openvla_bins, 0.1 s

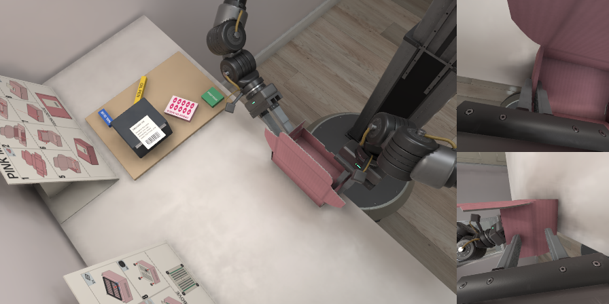R 147 -56 882, 58 81 3, -32 20 93, 45. L 285 88 845, -26 62 74, -65 -68 34, 6. Base. Camera 864, -7 -40 -91

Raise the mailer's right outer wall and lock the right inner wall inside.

129 129 127 128 128 128 104 128 128 128 128 128 128 0 128 128 128
